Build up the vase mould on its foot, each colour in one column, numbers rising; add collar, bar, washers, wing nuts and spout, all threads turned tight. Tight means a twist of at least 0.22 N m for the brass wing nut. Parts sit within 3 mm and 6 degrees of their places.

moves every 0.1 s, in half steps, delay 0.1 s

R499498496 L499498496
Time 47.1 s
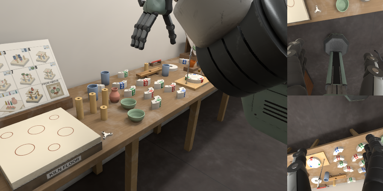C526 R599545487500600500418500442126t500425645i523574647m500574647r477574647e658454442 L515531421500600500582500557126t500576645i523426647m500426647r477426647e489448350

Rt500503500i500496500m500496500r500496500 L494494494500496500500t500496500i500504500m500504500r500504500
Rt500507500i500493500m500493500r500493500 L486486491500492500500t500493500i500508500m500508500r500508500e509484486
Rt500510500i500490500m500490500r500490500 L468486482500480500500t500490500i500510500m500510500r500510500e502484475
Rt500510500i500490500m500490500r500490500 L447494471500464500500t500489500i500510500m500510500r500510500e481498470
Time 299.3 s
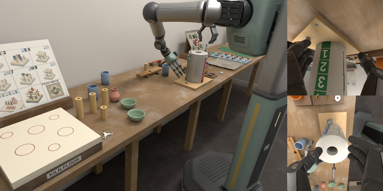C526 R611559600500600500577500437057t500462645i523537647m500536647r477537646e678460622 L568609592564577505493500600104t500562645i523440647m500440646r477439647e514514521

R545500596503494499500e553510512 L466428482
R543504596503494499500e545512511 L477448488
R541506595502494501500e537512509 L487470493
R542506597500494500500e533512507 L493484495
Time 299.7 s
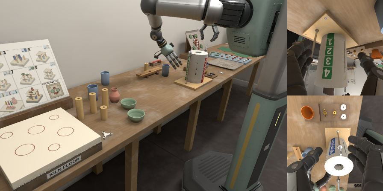C526 R620559622500600500580500440057t500462645i523537647m500536647r477537646e691462625 L561595589564577505493499600104t500562645i523440647m500440646r477439647e512506515

R542506597500494500500
R540504592502494501500
R538504585503496499500
R530502566503496499500
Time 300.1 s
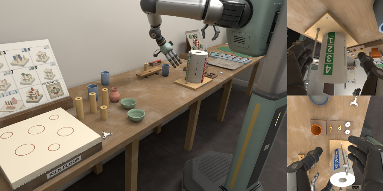C526 R628560643500600499583500444057t500462645i523537647m500536647r477537646e698465626 L560593588564577505493500600104t500562645i523440647m500440646r477439647e512505514

R520502541e504520512
R511500517e502520511
hold
R501498498
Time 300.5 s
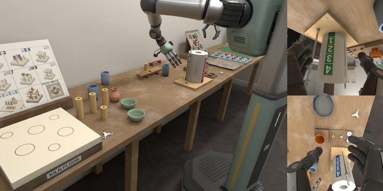C526 R633561653500600500584500446057t500462645i523537647m500536647r477537646e700468628 L560593588564577504493500600104t500562645i523440647m500440646r477439647e512505514

hold
hold
hold
R499498496
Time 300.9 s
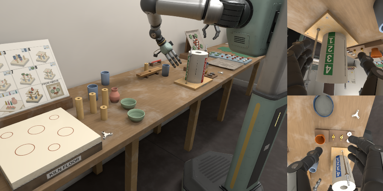C526 R633561653500600500584500446057t500462645i523537647m500536647r477537646e700468628 L560593588564577505493500600104t500562645i523440647m500440646r477439647e512505514

L501500498
hold
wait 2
Rt500498501i500504501m500502501r500504501
R501500498t500489503i500515501m500511503r500515501
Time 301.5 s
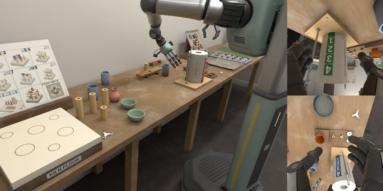C526 R632561653500600500584500445057t500462645i523537647m500536647r477537647e700468628 L560593588564577504493500600104t500562645i523440647m500440646r477439647e512505514

Rt500478503i500544496m500524502r500542496
Rt500469500i500552489m500531499r500553488
Rt500472497i500541487m500527497r500543486
Ri500522489r500526486
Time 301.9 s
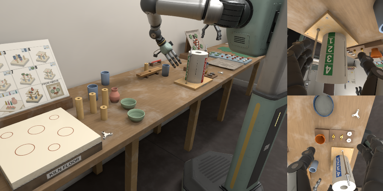C526 R632561653500600500584500445107t500438648i523583642m500563649r477583642e700468628 L560593588564577504493500600104t500562645i523440647m500440646r477439647e512505514

Rt500489497i500513491r500514490
Rt500495499i500509492
hold
Rt500504500i500503497m500496500 L498492499500498500500t500495500i500503500m500504500r500504500
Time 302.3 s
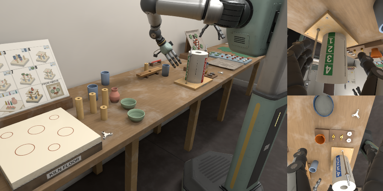C526 R632561653500600500584500445126t500424645i523600632m500574647r477602630e700468628 L560593588564577504493500600104t500562645i523440647m500440646r477439647e512505514

Rt500508500m500493500 L495482502499496502500t500492500i500507500m500507500r500507500
Rt500511500m500490500 L486478510499490508500t500489500i500510500m500510500r500510500
Rt500510499m500490500 L472480520498484516500t500491500i500511500m500511500r500511500
Rt500509500m500490500 L463486527497478520500t500493500i500511500m500512500r500511500
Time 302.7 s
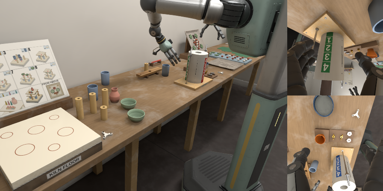C526 R632561653500600500584500445114t500433646i523599632m500565647r477603629e700468628 L557590590560579507488500599088t500554645i523448647m500448646r477447647e511504513

Rt500507500m500489500 L460494530496476522500t500495500i500505500m500505500r500505500
Rt500506500m500489500 L458500530494474523500t500495500i500505500m500505500r500505500
Rt500506500m500489500 L456500533494474523500t500493500i500504500m500504500r500505500e512482527
Rt500507499m500489500 L457502532492474523500t500501500i500503500m500503500r500503500e515480535
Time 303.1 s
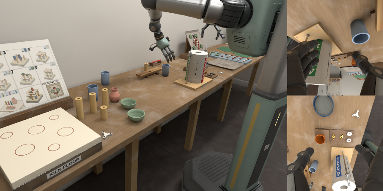C526 R632561653500600500584500445093t500442646i523599632m500552647r477603629e700468628 L547590597545588514469500595074t500548645i523456647m500456646r477455646e512501514

Rt500507499m500489500 L457504532492474523500t500488499i500509499m500509499r500509499
Rt500508499m500488500 L459506532490474522500t500501500i500502500m500501500r500501500
Rt500508500m500488500 L460508530488474521500t500497499
Rt500509500m500489500 L459510532488474521500
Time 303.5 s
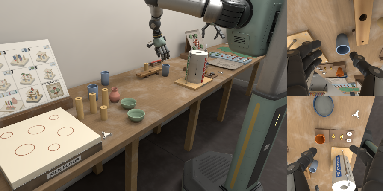C526 R632561653500600500584500445071t500450645i523599632m500539647r477603629e700468628 L537591605527595514451500587064t500543645i523461646m500462646r477461646e515497522

Rt500509500m500495500 L459512532489474519500t500499500r500499500
Rt500509500m500495500 L459518532487476519500i500499500
Rt500509500 L459524532487476519500
Rt500510500 L462536531485476518500
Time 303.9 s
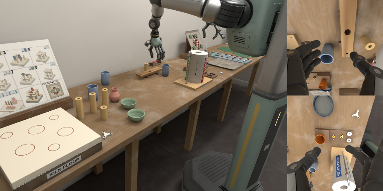C526 R632561653500600500584500445056t500458645i523599632m500531647r477603629e700468628 L529594611513599510437501578066t500543645i523460647m500460646r477459646e522497534

Rt500503500i500503497m500494499 L463552527486478516500
Rt500512497i500501499m500481494r500498502 L474554520490482511500
Rt500502500i500503497m500501500r500500499 L487544508495490507500
Rt500501500m500505501 L496524499
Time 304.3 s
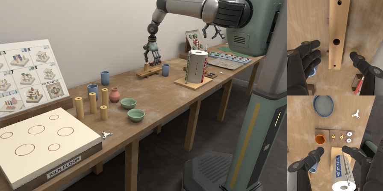C526 R632561653500600500584500445040t500466645i523599633m500523645r477602629e700468628 L520605618501600500425501566066t500543645i523459647m500460646r477459646e532505549

Rt500500501m500510503r500501499 L499510496
Rm500505501r500504496
Rr500504496
Rt500501500
L501506498
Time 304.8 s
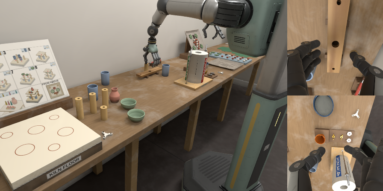C526 R632561653500600500584500445042t500469645i523598633m500528647r477600631e700468628 L520608618500600500424500565066t500543645i523459647m500460646r477459646e533507550

L503520497
L503538497
L503556497
L501556496
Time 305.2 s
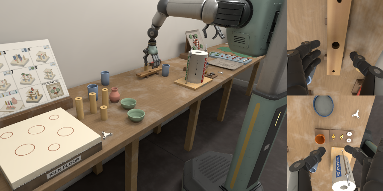C526 R632561653500600500584500445042t500469645i523598633m500529647r477600632e700468628 L520613618500600500424500566066t500543645i523459647m500460646r477459646e534510551

R501498498 L501544498
L501522498
L503508497
hold
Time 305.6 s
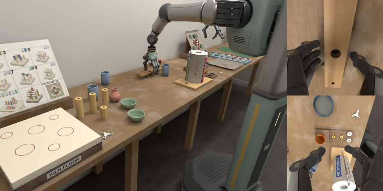C526 R632561653500600500584500445042t500469645i523598633m500529647r477600632e700468628 L520622618500600500424500565066t500543645i523459647m500460646r477459646e537517552

hold
Lt500497500i500504500m500504500r500504500
Lt500493500i500507500m500507500r500507500
Lt500490500i500510500m500510500r500510500
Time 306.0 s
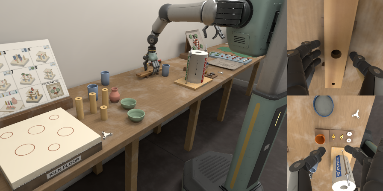C526 R632561653500600500584500445042t500469645i523598633m500529647r477600632e700468628 L520623618500600500424500566065t500542645i523460647m500460646r477460646e537517552

Lt500488500i500511500m500511500r500511500
Lt500492499i500504500m500504500r500504500
Lt500481495i500509498m500509498r500509498
Lt500471489i500514496m500514496r500514496
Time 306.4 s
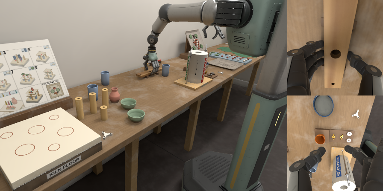C526 R632561653500600500584500445042t500469645i523598633m500529647r477600632e700468628 L520623618500600500424500566047t500534645i523469647m500469647r477469647e537517552

Lt500470489i500516496m500516496r500515496
Lt500470489i500518496m500518496r500517496
Lt500472490i500517496m500517496
Lr500516496
Lt500473491i500516496m500516496
Lt500474491
Lt500474492r500515497
Li500515497m500515497
L500496494
Lt500475492r500514497
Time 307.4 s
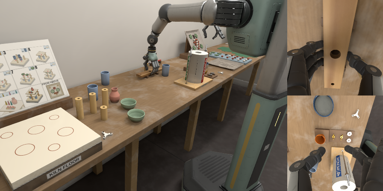C526 R632561653500600500584500445042t500469645i523598633m500529647r477600632e700468628 L520623618500600500424500566044t500532644i523470646m500470646r477470646e537517552

hold
hold
L501482496
L501460496
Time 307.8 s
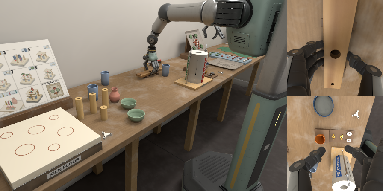C526 R632561653500600500584500445042t500469645i523598633m500529647r477600632e700468628 L520623618500600500424500566044t500532644i523470647m500470647r477470646e536517552

L501432498t500476493
L503406497
L516396491e488430485
L532400482
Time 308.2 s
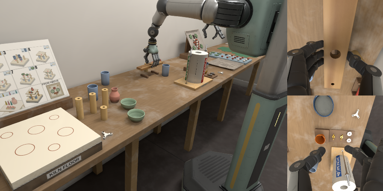C526 R632561653500600500584500445042t500469645i523598633m500529647r477600632e700468628 L521607618500600501424499565044t500532644i523470647m500470647r477470646e533508549

L550414473498500499500
L564422467
L572432464
L578436464t500476493i500513497m500513497r500513497e502448484
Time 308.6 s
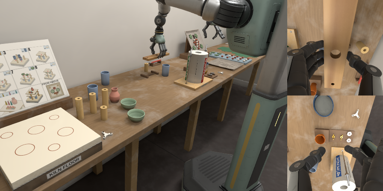C526 R632561653500600500584500445042t500469645i523598633m500529647r477600632e700468628 L533589612500600500424500566044t500532645i523470647m500470647r477470646e529494543

L583438463499500497500e507444486
L583442461e512446489
L583446461e516448491
L586446460498500499500e517452493
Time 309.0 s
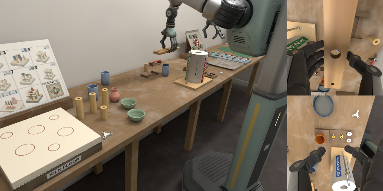C526 R632561653500600500584500445042t500469645i523598633m500529647r477600632e700468628 L550576604500600500424500566044t500532645i523470647m500470647r477470646e529482537

L585446458e524448493
L584446460e525450494
L584446460499500497500e522462497
L578450464e519472500
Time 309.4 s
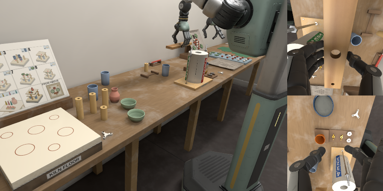C526 R633561653500600500584500445042t500469645i523598633m500529647r477600632e700468628 L569564595500600499424501565044t500532645i523470647m500470647r477470646e533471535

L558464474e518480504
L536476481e516480502
L516488491e513486500
L504496495
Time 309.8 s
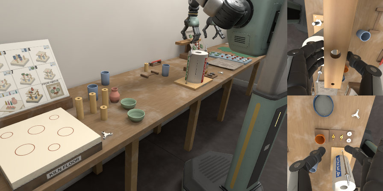C526 R633561653500600500584500445042t500469645i523598633m500529647r477600632e700468628 L580558590501600499424501565044t500532645i523470647m500470647r477470646e537465534

L499498497498500499500
hold
hold
hold
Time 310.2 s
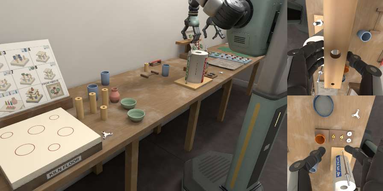C526 R632561653500600500584500445042t500469645i523598633m500529647r477600632e700468628 L580558590501600498424502565044t500532645i523470647m500470647r477470646e537464534

hold
L516500497
L535502497501502498500
L560502498
L578504500502504501500
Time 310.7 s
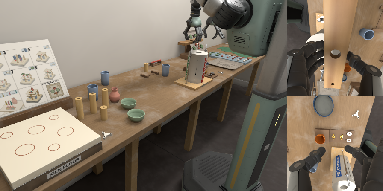C526 R632561653500600500584500445042t500469645i523598633m500529647r477600632e700468628 L585558590502600498425503566044t500532645i523470647m500470647r477470646e539464536

L572510500
L551512499500502500500
L524516498
L506518496
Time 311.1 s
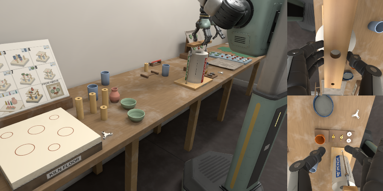C526 R633561653500600500584500445042t500469645i523598633m500529647r477600632e700468628 L599561591501600498426502568044t500532645i523470647m500470647r477470646e546465544

L498518495
L499514497e501504504
hold
hold
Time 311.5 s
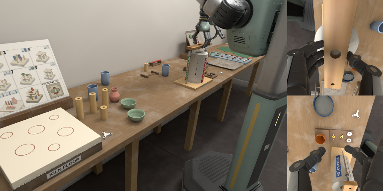C526 R632561653500600500584500446042t500469645i523598633m500529647r477600632e700468628 L599565591501600498426502567044t500532645i523470647m500470647r477470646e546467546

L499498496
hold
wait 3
L499500497
hold
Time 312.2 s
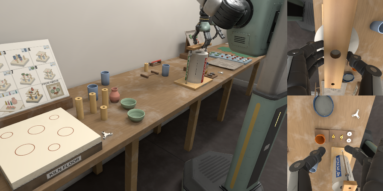C526 R633561653500600500584500445042t500469645i523598633m500529647r477600632e700468628 L599565591501600498426502567044t500532645i523470647m500470647r477470646e546467546

hold
hold
L499508497
L499522496
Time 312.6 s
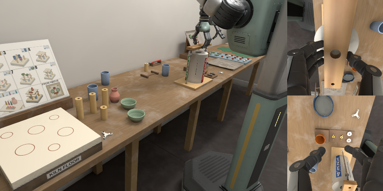C526 R633561653500600500584500445042t500469645i523598633m500529647r477600632e700468628 L599565591501600498426502567044t500532645i523470647m500470647r477470646e546467546

L501530496
L501530498
L499524497
L499516496
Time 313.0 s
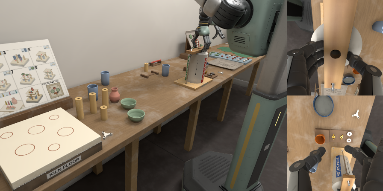C526 R633561653500600500584500445042t500469645i523598633m500529647r477600632e700468628 L599572591501600498426502567044t500532645i523470647m500470647r477470646e546471548

L499506496
hold
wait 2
Lt500488498i500507499m500507499r500506499
Lt500501500i500501500m500501500r500501500
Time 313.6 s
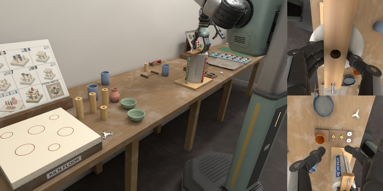C526 R633561653500600500584500445042t500469645i523598633m500529647r477600632e700468628 L599573591501600498426502567045t500532645i523470647m500470647r477470647e545472549

Li500499500m500499500r500499500
hold
Lt500501500i500499500m500499500r500499500
Li500499500m500499500r500499500
Lt500505500i500495500m500495500r500495500
Lt500509500i500492500m500492500r500492500
Lt500511500
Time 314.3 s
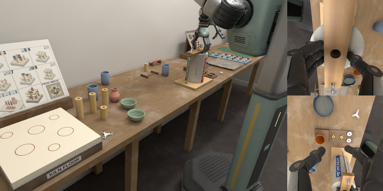C526 R633561653500600500584500445042t500469645i523598633m500529647r477600632e700468628 L599573591501600498426502567050t500534645i523467647m500467647r477467647e545472549

Lt500510500i500496500
Lt500508500
hold
hold
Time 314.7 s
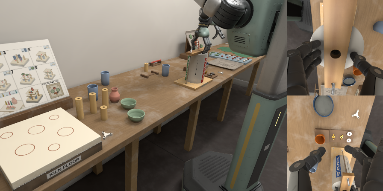C526 R633561653500600500584500445042t500469645i523598633m500529647r477600632e700468628 L599573590501600498426502567066t500544644i523461647m500461647r477461647e545472549

hold
Lt500501501
Lt500500501
Lt500499501
R499496496500498500500 L499492497t500498501
R503494492500494500500 L499476497t500498500
R508506484500488500500 L499454497t500497500
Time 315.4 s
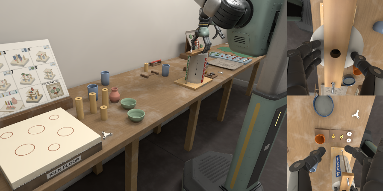C526 R633561653500600500584500446042t500469645i523598633m500529647r477600632e700468628 L599572590501600498426502567066t500545645i523461647m500460647r477461647e545472548

R511530474500478500500 L499438496t500497500
R516554467500470500500 L482440491
R518570466500464500500e514544522 L450454487e475472455
R517578464500464500500e515556524 L419470482
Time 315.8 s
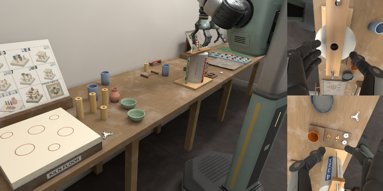C526 R636569648500600500593500463042t500469645i523598633m500529647r477600632e702470629 L596560590501600498426502567064t500542645i523461647m500460647r477461647e544466544

R515580463500464500500e513562524 L400482476
R515580463502464501500e508556520 L393490473
R520582462502464501500e504560518 L391492472501500503500
R520584462500464500500e504564518 L393496473
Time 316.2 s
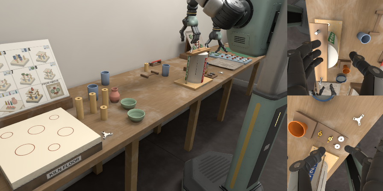C526 R639588641500600500600500490042t500469645i523598633m500529647r477600632e706482634 L574557585501600498426502567064t500542646i523461647m500460647r477461647e534464529

R519584464500464500500e501560515 L395498474
R518582466502466501500e504560512 L395498474
R518580468500466500500e500564511 L395500474
R516568472500472500500e502562507 L395498474
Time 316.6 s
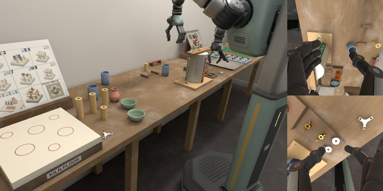C526 R643607634500600500599500517042t500469645i523598633m500529647r477600632e707496637 L551557580501600499426501568064t500542646i523461647m500460647r477461647e525465515

R512548479500480500500e505548504 L393498473
R507526487499488502500e502526501 L395500474501500503500
R502508494 L395498474
R501500498502500501500 L397498474
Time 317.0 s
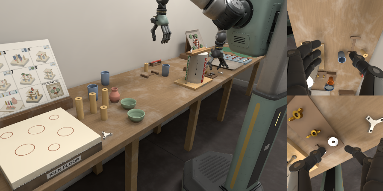C526 R645616630500600499595500531042t500469645i523598633m500529647r477600632e708506638 L527557575501600500426501568064t500542646i523461647m500460647r477461647e520468504

L399498475
L414498478
L440498485
L469500491e501498503
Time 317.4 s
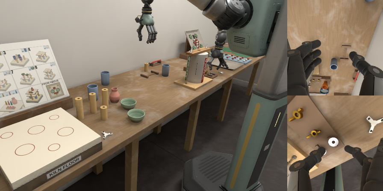C526 R645616630500600500595500531042t500469645i523598633m500529647r477600632e708506638 L506556570501600500426501568064t500542646i523461647m500460647r477461647e518471499

L491498495
hold
hold
hold
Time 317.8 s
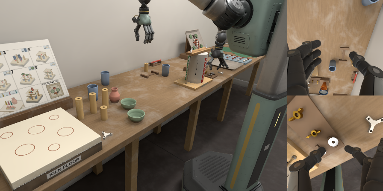C526 R645616630500600500595500530042t500469645i523598633m500529647r477600632e708506638 L504556569500600500426500568064t500542646i523461647m500460647r477461647e518471498

hold
hold
L504498501
L506498502
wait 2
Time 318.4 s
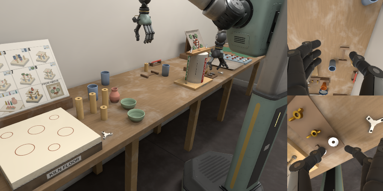C526 R645616630500600500595500530042t500469645i523598633m500529647r477600632e708506638 L504556570500600500426500568064t500542646i523461647m500460647r477461647e518471499

hold
R500512500
R497526501
R496536501
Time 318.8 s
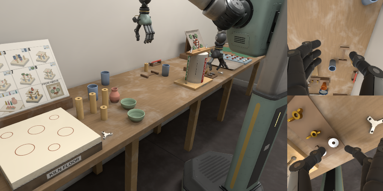C526 R645618630500600500595500530042t500469645i523598633m500529647r477600632e707506638 L504556570500600500426500568064t500542646i523461647m500460647r477461647e518471499

R496538501
R500530500
R503518499
hold
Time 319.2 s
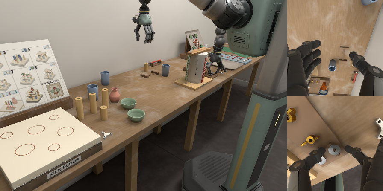C526 R644625631500600500595500531042t500469645i523598633m500529647r477600632e705511639 L504557570500600500426500568064t500542646i523461647m500460647r477461647e518471499

hold
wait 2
R503500499t500501501m500498500r500503497
Rt500504501m500495500
Rt500504500m500495500
